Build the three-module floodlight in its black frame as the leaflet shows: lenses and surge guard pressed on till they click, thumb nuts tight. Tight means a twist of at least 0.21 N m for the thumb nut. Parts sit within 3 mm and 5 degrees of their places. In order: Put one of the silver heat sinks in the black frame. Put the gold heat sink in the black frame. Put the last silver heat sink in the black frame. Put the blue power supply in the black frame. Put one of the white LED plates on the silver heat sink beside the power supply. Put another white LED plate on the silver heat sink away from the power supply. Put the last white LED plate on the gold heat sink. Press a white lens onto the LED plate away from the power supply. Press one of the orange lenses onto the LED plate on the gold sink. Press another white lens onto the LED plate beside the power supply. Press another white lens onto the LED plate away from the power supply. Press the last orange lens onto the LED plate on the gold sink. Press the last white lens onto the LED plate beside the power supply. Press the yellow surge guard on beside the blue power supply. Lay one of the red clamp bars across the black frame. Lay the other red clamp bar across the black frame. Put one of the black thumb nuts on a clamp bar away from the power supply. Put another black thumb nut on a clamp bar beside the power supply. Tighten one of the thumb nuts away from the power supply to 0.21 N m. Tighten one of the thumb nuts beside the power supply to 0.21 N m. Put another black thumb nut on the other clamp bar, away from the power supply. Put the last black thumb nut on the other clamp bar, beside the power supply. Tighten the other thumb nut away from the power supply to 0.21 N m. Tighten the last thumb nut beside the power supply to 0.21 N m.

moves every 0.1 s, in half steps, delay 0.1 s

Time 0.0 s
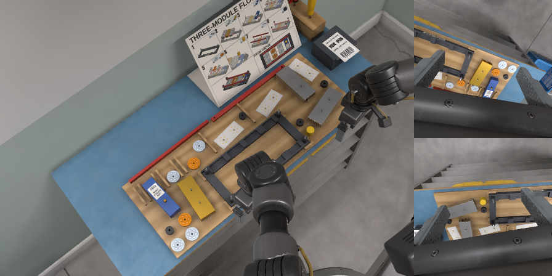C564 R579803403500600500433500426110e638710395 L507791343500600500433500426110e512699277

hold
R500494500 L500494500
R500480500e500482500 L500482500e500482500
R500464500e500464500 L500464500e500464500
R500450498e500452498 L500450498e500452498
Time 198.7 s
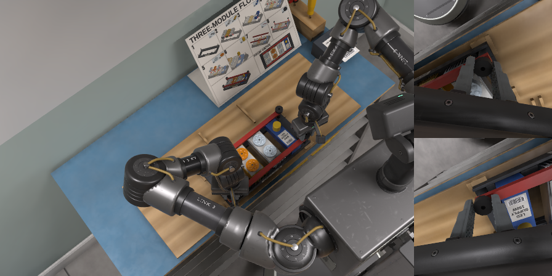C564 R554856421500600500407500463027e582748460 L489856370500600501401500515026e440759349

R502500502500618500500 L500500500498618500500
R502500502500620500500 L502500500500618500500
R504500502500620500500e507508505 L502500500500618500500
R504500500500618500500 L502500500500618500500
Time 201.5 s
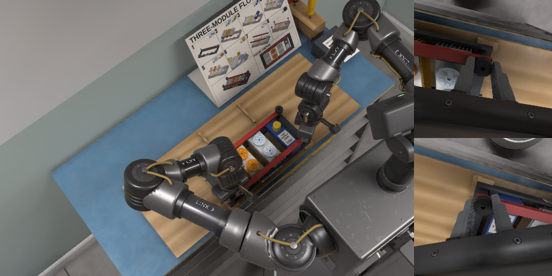C564 R554857421501600500462501407027e587761464 L490856370500600500421500438026e439763348

R500500500500496500510 L500500500500496500510
R500500500500486500508 L500500500500486500500
R500500500500450500500e496490496 L500500500500450500500
R500500500500414500500 L500500500500412500500e502496504
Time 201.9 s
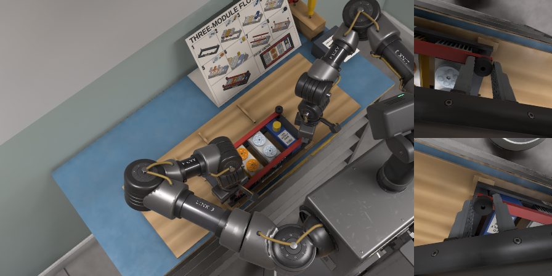C564 R554857421500600500469500405035e587761464 L489856370500600500426500433033e439763348

R500500500500392500500 L500500500500392500500
R502500500500388500500 L500500500500388500500
R502500500500388500500 L502500498500388500500e502494504
R500498500500388500500 L500500498500388500500
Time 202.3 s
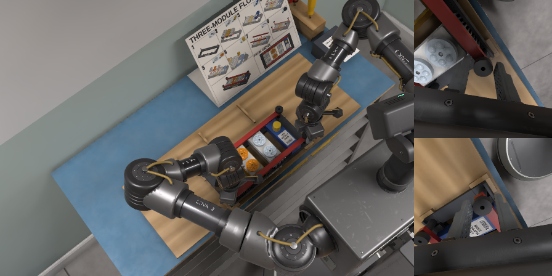C564 R554857421500600501542500409035e586759463 L489857370500600500492500400036e439763348

R500500500500388500500e498490498 L500500500500388500500
R500500500500388500500 L500500500500386500500
R500500500500388500500 L500498500500388500500
R500498500500388500500e498488496 L500500500500388500500e500494504
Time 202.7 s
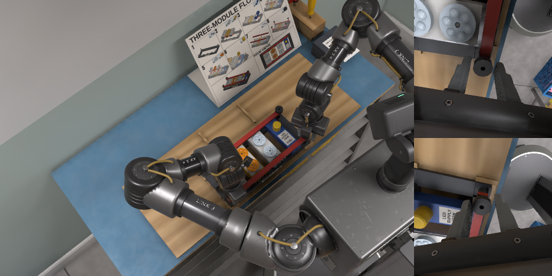C564 R554857421500600500594500466035e585757463 L489857370500600500565500424036e439762348

R500500500500386500500 L502500500500386500500
R500500500500386500500 L502500500500386500500
R500500500500386500500e498488498 L500498500500388500500
R500498500500386500500 L498500500500388502500
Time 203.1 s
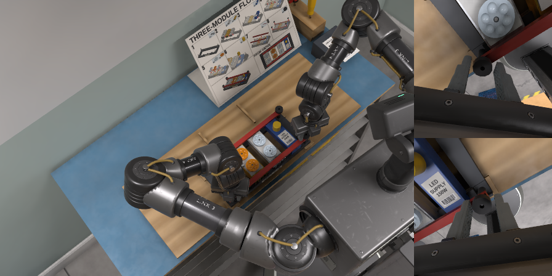C564 R554857421500600500590500543035e585756463 L490857369500600500600500493036e439761348

R500500498500388500500 L500500500500388502500e503494506
R500500498500388500500 L502500500500386500500
R500500500500388500500 L500498500500386500500
R500500500500386500500e495490494 L500500500500386500500e498496502
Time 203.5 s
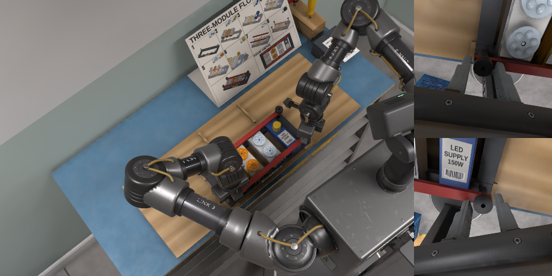C564 R554857421500600500533500594035e584754462 L490856370500600500575500566036e440760349

R500500500500388500500 L500500500500388500500
R500498500500388500500 L500500500500388500500
R502500500500388500500 L502500500500388500500
R502500500500386500500e496488496 L502500500500386500500e504494504
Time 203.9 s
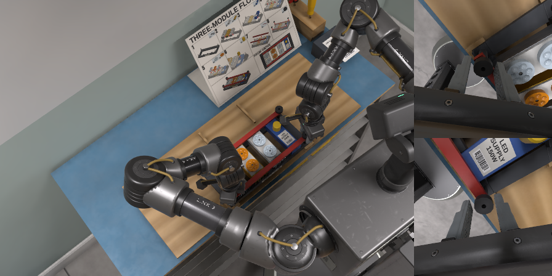C564 R554857421500600500456500590035e583752461 L489857370500600500505500600036e440760349

R500500500500388500500 L500500500500388500500
R500498500500386500500 L500500500500388500500
R500500500500386500500 L500500500500386500500
R500500500500386500500e495488494 L500498500500386500500e500494504
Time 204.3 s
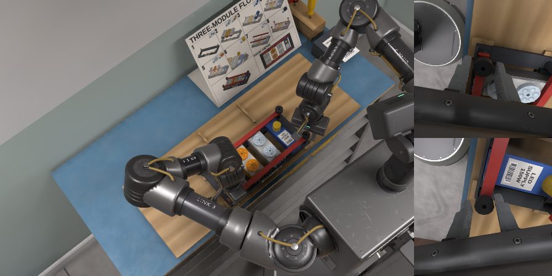C564 R554857421500600500405500531035e583750461 L489857370500600500433500574036e440760349

R500500500500388500500 L500500500500388500500
R500498500500396500465 L500500500500396500464
R500500500500436500500 L500500500500434500500
R500500500500486500500 L500498500500486500500
